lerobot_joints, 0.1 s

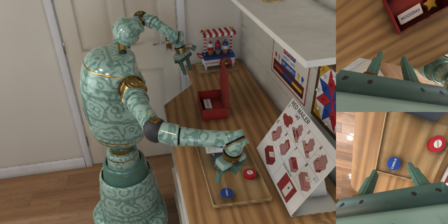R joints 78 92 -72 67 142 -116 -93, 338 -655 121, -5 23 -97, 96 28 2, 72. L joints 132 48 -120 120 119 -75 34, 470 184 181, 20 -14 -97, -81 -59 -9, 45. Torso joints 279. Base. Camera -99 -1594 1072, 20 82 -53, 96 -28 -8
{"right_j1.pos": 77.5, "right_j2.pos": 92.3, "right_j3.pos": -71.8, "right_j4.pos": 67.1, "right_j5.pos": 142.2, "right_j6.pos": -116.2, "right_j7.pos": -92.6, "right_grip.pos": 66, "left_j1.pos": 132.1, "left_j2.pos": 47.8, "left_j3.pos": -119.8, "left_j4.pos": 120.3, "left_j5.pos": 119.0, "left_j6.pos": -74.9, "left_j7.pos": 34.2, "left_grip.pos": 40, "t1.pos": 278.8, "forward.pos": 0.0, "left.pos": 0.0, "turn_left.pos": 0.0}

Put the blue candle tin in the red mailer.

{"right_j1.pos": 73.9, "right_j2.pos": 91.0, "right_j3.pos": -75.3, "right_j4.pos": 65.9, "right_j5.pos": 140.0, "right_j6.pos": -106.9, "right_j7.pos": -98.9, "right_grip.pos": 66, "left_j1.pos": 132.1, "left_j2.pos": 47.7, "left_j3.pos": -119.8, "left_j4.pos": 120.2, "left_j5.pos": 119.0, "left_j6.pos": -74.9, "left_j7.pos": 34.2, "left_grip.pos": 40, "t1.pos": 278.8, "forward.pos": 0.1, "left.pos": -0.1, "turn_left.pos": 0.0}
